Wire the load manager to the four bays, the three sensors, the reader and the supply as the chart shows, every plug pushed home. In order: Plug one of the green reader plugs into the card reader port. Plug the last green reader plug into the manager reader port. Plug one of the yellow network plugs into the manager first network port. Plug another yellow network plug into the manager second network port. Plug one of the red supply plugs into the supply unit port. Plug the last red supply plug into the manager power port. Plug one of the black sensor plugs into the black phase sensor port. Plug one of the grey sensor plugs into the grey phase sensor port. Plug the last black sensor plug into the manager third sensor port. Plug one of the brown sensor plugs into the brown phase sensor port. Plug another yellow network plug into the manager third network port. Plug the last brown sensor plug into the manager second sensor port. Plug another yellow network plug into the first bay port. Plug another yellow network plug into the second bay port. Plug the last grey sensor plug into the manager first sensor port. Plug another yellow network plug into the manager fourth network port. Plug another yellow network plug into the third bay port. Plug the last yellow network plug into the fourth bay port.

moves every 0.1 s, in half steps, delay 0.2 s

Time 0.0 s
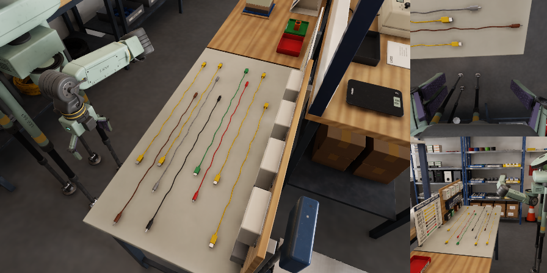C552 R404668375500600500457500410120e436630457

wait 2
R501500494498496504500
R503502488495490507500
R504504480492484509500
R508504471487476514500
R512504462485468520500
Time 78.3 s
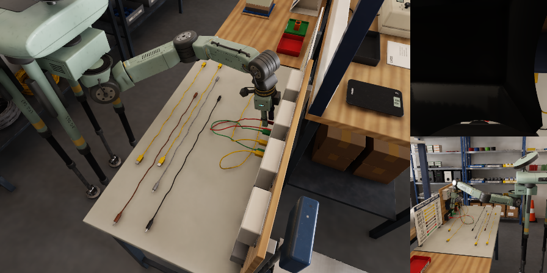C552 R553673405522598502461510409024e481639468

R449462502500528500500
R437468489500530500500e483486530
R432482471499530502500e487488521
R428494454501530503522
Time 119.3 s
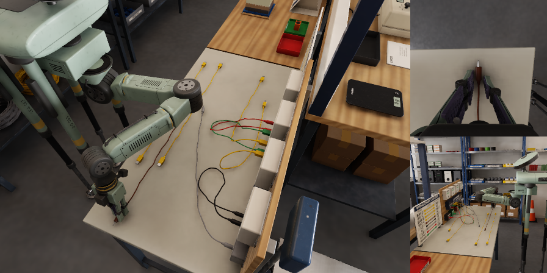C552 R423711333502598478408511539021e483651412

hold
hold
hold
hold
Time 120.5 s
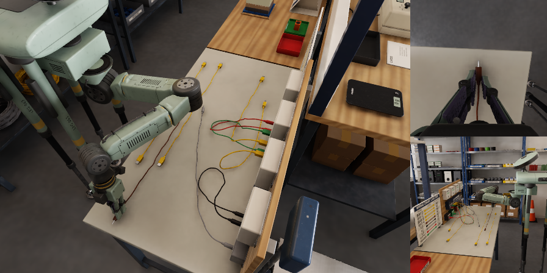C552 R423704333505598478405511528012e482647412

R556450517500464500500
R578472522500464500500
R593486527500464500500
R599492529500464500500e512496568
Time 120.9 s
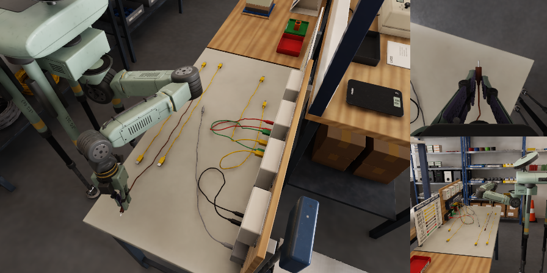C552 R435693336510598480401511502012e483641420

R604492531500464500500e509494567
R602494530500466500500e506498561
R606494532500464500500e504502556
R606496532501462498500e502500551
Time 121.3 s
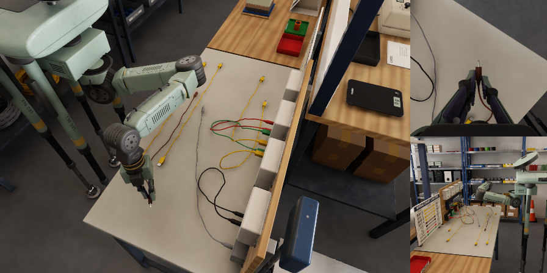C552 R456691343514598483403510476012e485641435

R602496530501464498500e499496543
R602500530501464498500e499498539
R602504530500464500500e499502532
R604506531500464500500
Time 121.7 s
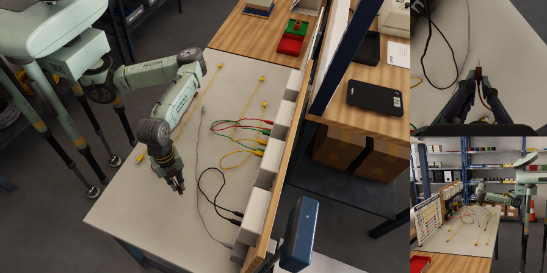C552 R479690349518598488414510451012e485641445

R602508530501464498500
R601512528501464498500
R597512522501464498500e500504504
R591516511500464500500e501502487
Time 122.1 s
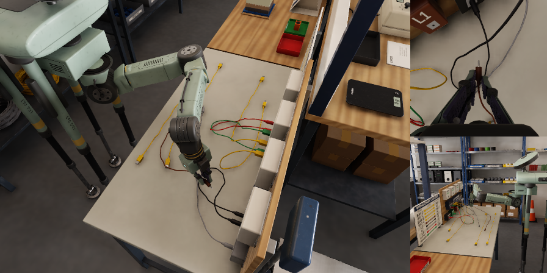C552 R501692356520598494430510429012e486643449

R582516500499464497500e502504479
R567518491499468497500e504508471
R551516487499474497500
R534512486501482498500
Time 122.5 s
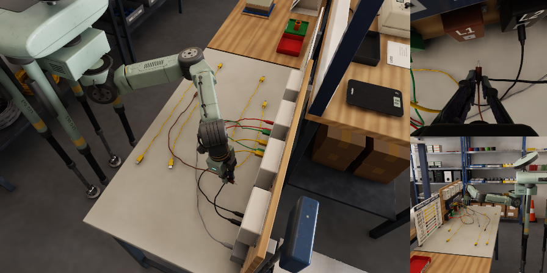C552 R519696357521598499451510414012e486644445

R522508490501488498500
R514506493498492499500
R509504495498496499500
R506502496500498500500
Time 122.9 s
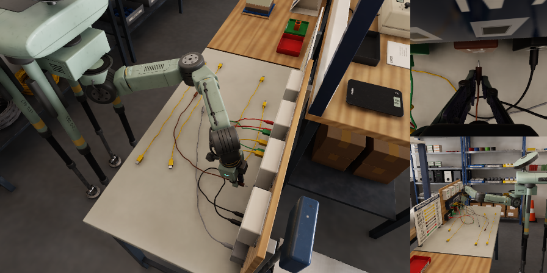C552 R525698355522598502460510409012e486645441

R503500497500498500500
hold
R500500500
hold
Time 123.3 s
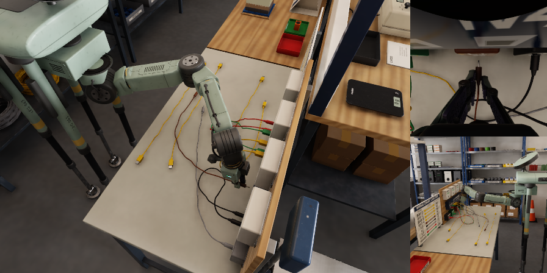C552 R525698354522598502462510408012e486646440

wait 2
R506500496
R511502494
R514502493500498500500
R513500495
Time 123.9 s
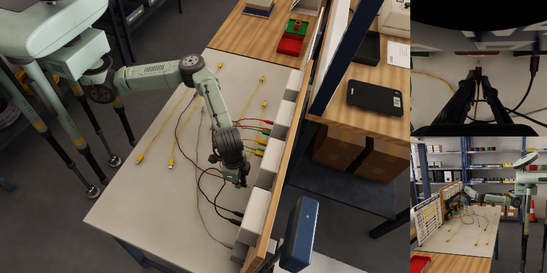C552 R527698354521598502462510408012e487646439

R513500495
R513500495499500497500
R516502494
R516502494
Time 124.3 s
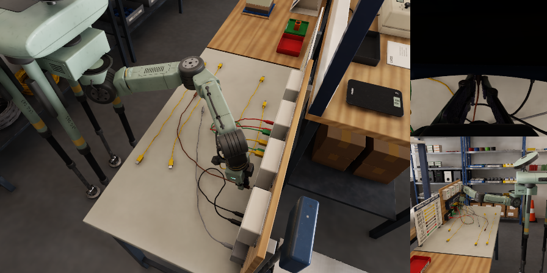C552 R529698353522598502463510408012e487647437

R516502494499502497500
R518502493
R510500496499500497500
R500500500498500499500e499490502
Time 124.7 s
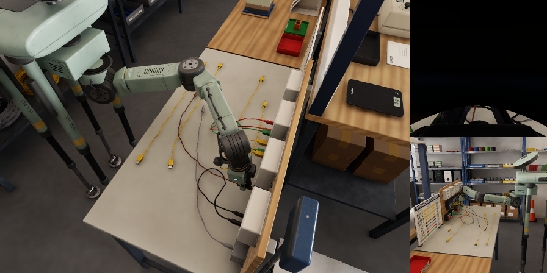C552 R531698352521598502462510408012e486647435

R499500502498500499500e500494504
Re501500503
R500500500
hold
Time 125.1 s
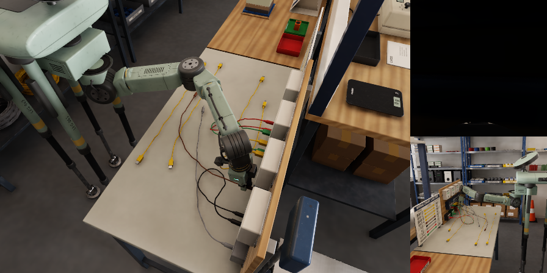C552 R531698352522598502462510408012e486646436

hold
R500500500500500500512
hold
hold
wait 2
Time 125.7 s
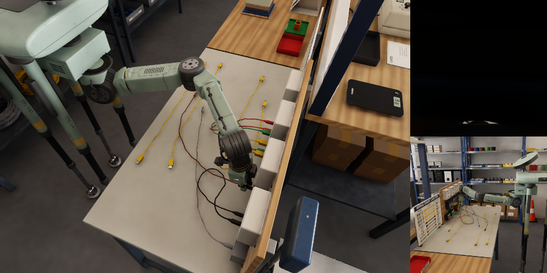C552 R531698352521598502462510408022e486646436

hold
R492492503500504500500
R479480508500512500500
R466462514500518500500
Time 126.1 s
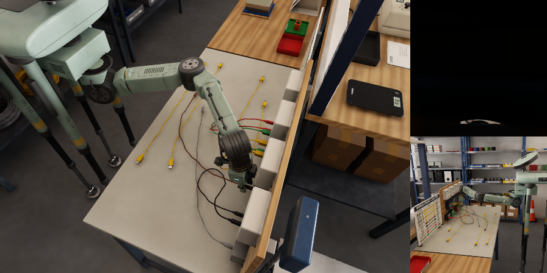C552 R530698352521598501461510408024e486646436

R455448520500526500500
R449438524499528502500e491468546
R445436527499528502500e489466545
R439438531499528502522e488470549
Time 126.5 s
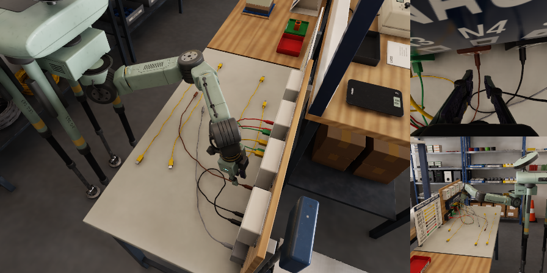C552 R521688356522598497446509416024e485641444

R433448535498530504500e488480554
R424466540498532504500e489494561
R420488544498534504500e490506565
R418510545498536506500e492520566
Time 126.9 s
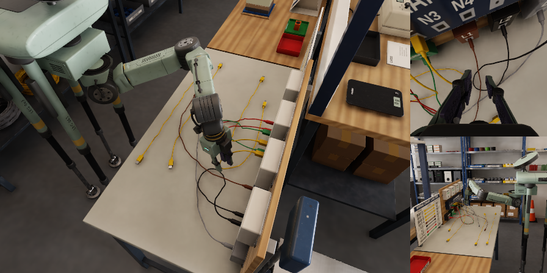C552 R507676364520598491429508430037e483637457

R416522545498536506500e492530566
R416526545498536506500e490532559
R415526546499536506500e489536556
R415526546499536506500e489538552
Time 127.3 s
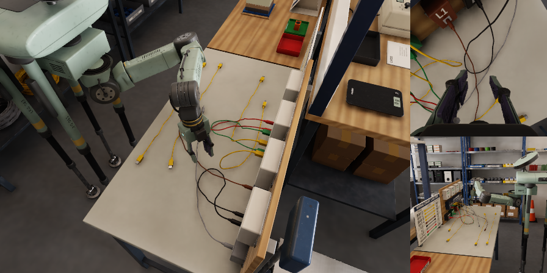C552 R489680373515598484413505451046e481642470

R416528545499536506500e488538549
R424532540499536506500
R432542536499536506500
R451546527500534504500
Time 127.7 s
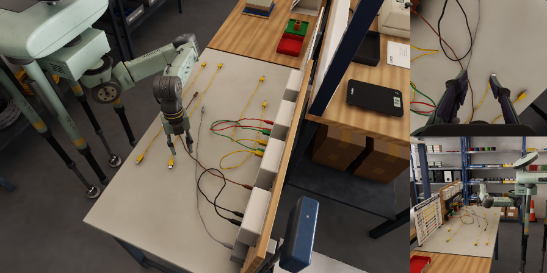C552 R471686383507598480403502476046e478650481

R469548517501528503500
R481544509501522503500
R490534504499516502500
R497524503499510502500e496512505
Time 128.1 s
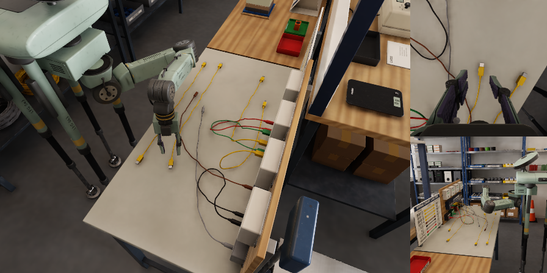C552 R464695387501598479400501497046e477660485

R500516500500506500500e498506504
R500510500500504500500
R500508500
R500504500500502500500
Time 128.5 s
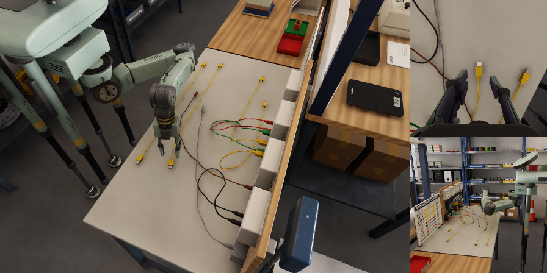C552 R463699387499598479400500503046e476662486

hold
hold
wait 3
R500520500500500500479
R502540501
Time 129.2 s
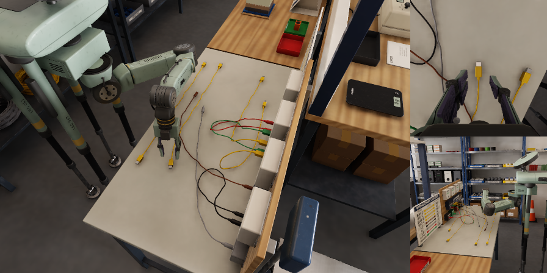C552 R463700387499598479400500504046e476663486

R499544502
R499536502
R500524500
R500516500
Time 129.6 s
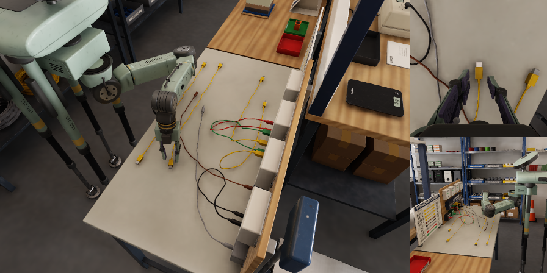C552 R463707387499598479400500504029e476668487

R500510500
R500506500
hold
hold
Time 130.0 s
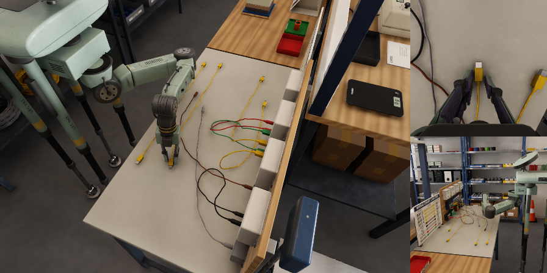C552 R463710387499598479400500504025e475669488

R500504500502500501475
hold
hold
hold
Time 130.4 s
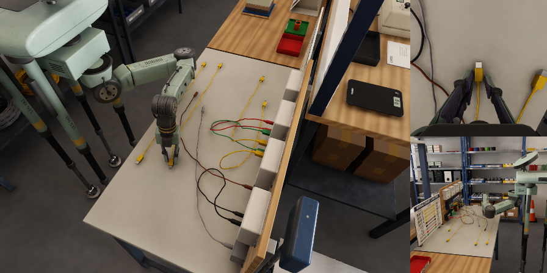C552 R464710387500598480400500504020e476669487

hold
hold
hold
hold
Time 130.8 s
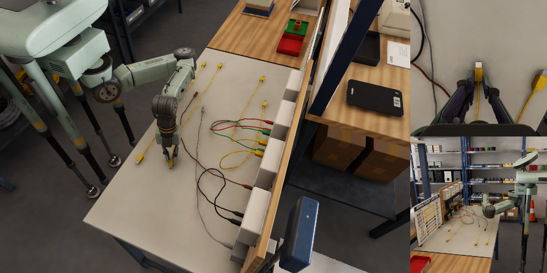C552 R463710387500598480400500504016e476669487

R500480500499492502500e500478500
R500452500500482500500
R505424498500474500500
R513412495500468500500
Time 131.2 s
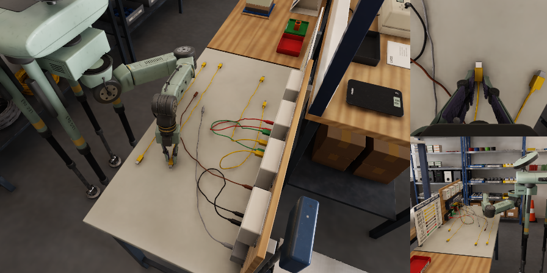C552 R464706387501598480400500497016e476665487

R531418487500464500500
R548432479500464500500
R568444472500462500500e507450473
R581454467500462500500e509456469
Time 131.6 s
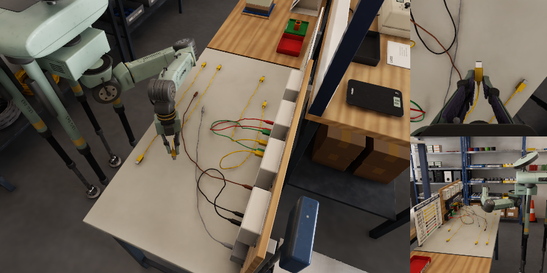C552 R470689385506598481404500472016e478653483

R586462467498464499500e509462465
R588464466499462497500e510466461
R589464464499462497500e509466458
R588466466501462498500e510468452
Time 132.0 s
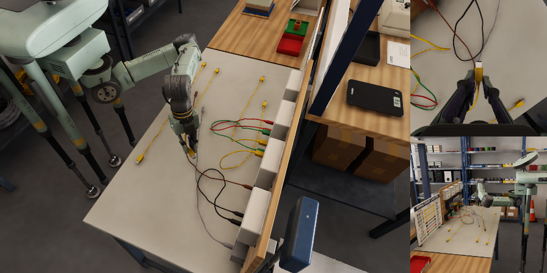C552 R488680378510598483415500447016e480645475

R588466466501462498500e509468449
R588468466499462497500e507470449
R587476465499464497500e506474444
R588486466499464497500e507484442
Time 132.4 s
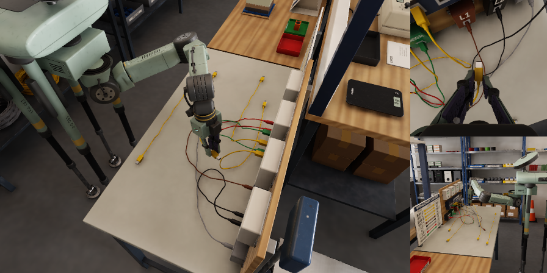C552 R507672370514598487433500425016e482638464

R581498469499466497500e508490440
R567508474499470497500e508500451
R549510482499478497500e507504464
R531512487501486498500e504504476
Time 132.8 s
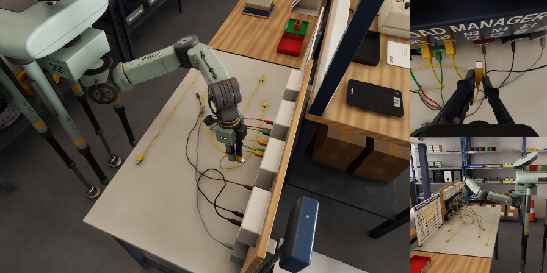C552 R523671364517598491454500411016e483636451

R521510492501492498500e500498485
R513506495501494498500e499500491
R508502497e501502494
R505502498
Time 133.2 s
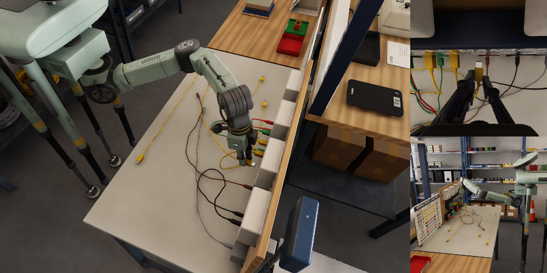C552 R529673362519598493461500408016e484636447

hold
hold
hold
hold
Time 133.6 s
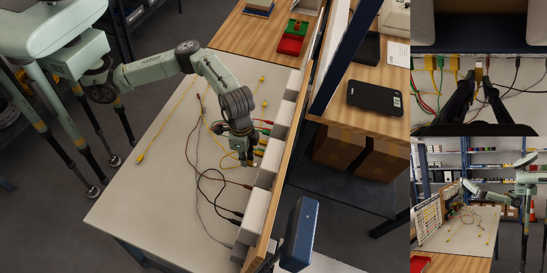C552 R529673362519598493461501408016e484636447

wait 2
R504500495500498500500
R510500491500496500500
R512500492
R511500494
R513500495498500499500
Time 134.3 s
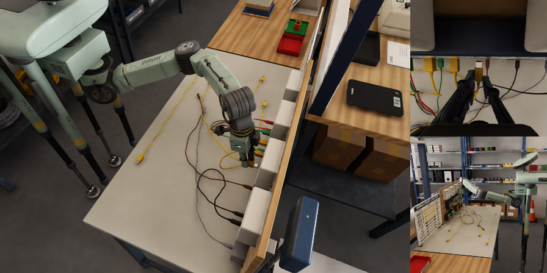C552 R531673361519598493463501407016e484636445

R513500495
R516500494499500497500
R516502494
R517502492498500495500
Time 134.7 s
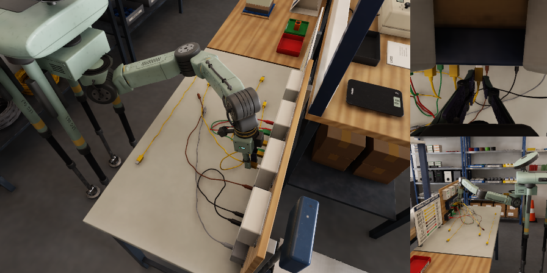C552 R533673360519598493463500407016e484637443

R518502493
R505500498498500499500
R500500500
hold
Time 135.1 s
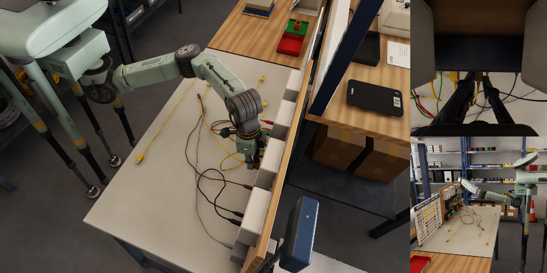C552 R534673359519598493463501407016e484637442

R500500500500500500500
hold
hold
R500500500500500500512
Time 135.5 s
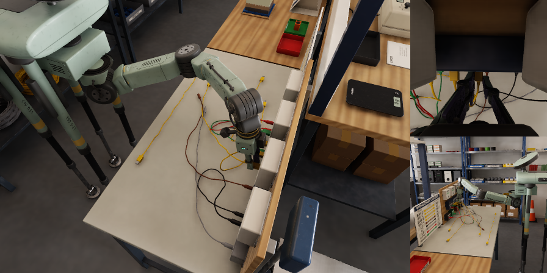C552 R534673359519598493463500407016e484637442

hold
hold
hold
hold
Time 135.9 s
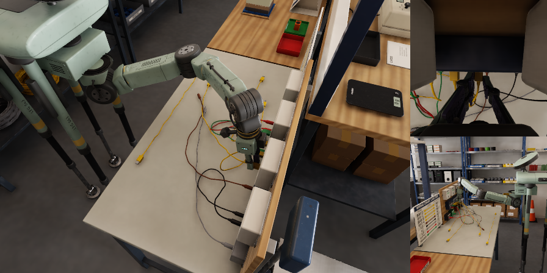C552 R534673359519598493463500407023e484637442

hold
R497498501500498500500
R486486507500492500500
R474474515500484500500e492476518
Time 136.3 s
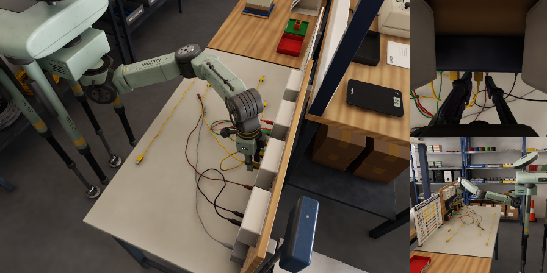C552 R534673359519598493464500407028e484637442

R466468525500476500500
R463470532500472500500
R463478541502470501500
R468488549502470501518
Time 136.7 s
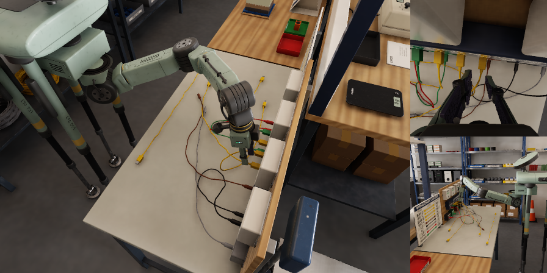C552 R527667364521598496479500402028e482632447

R474498556502468501500e488488549
R478506562501468503500e487490551
R479512565501470503500e486492553
R481514566502470501500
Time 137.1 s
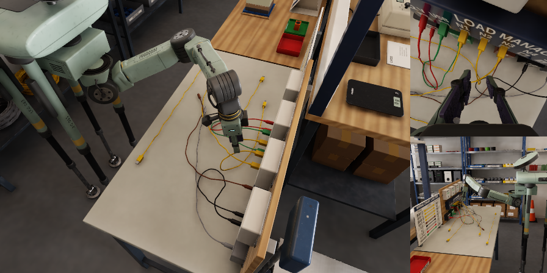C552 R521666376521598501502501400040e480629458

R480514568504468502500
R480514568503468503500
R482516568503468503500
R481516570501468503500e478498552
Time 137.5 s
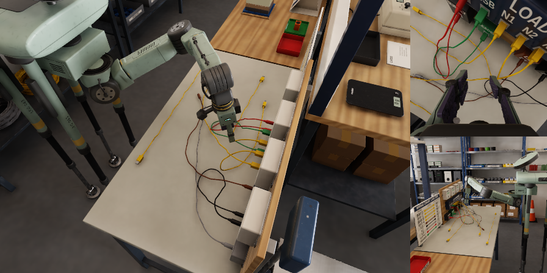C552 R517669390519598507525502403046e476629469

R479516569501468503500e474494552
R479514569504468502500
R478516571504466502500
R479516569501466503500
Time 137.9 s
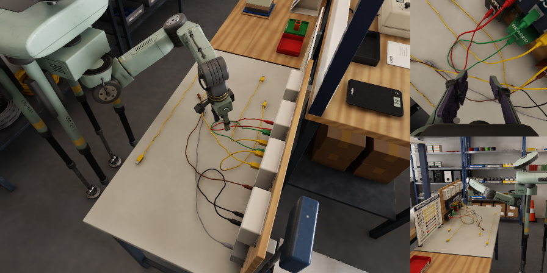C552 R512673405516598513548504412046e471628481

R479516569501466503500
R478516573501466503500e464498550
R478516571501468503500
R480516572503466503500
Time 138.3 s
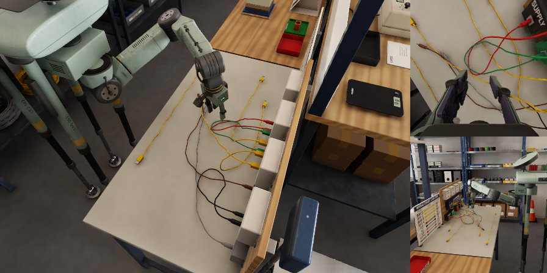C552 R507676421511598517568505427046e464629492

R479516574503466503500
R478516573501466503500
R478516573501466503500e453500543
R478516573501466503500
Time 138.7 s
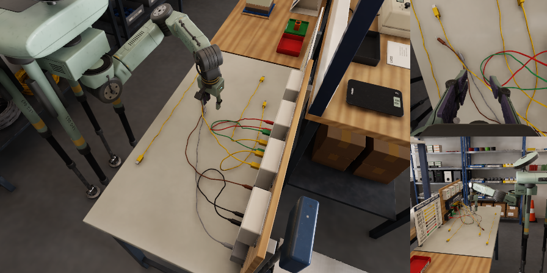C552 R503680437505598519585506447046e455630503

R477516575501464503500
R477516575501464503500
R477518575501464503500
R477518575501464503500
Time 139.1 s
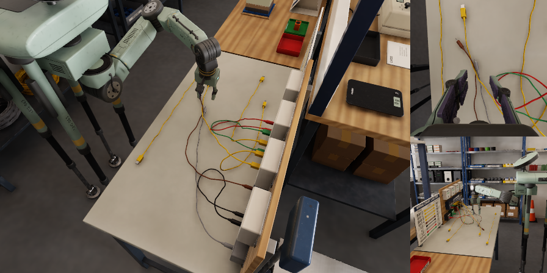C552 R498683453498598520595508471046e444631512

R478520571501464503500e448504530
R481524566501464503500
R484532552501462503500
R487540540501462503500
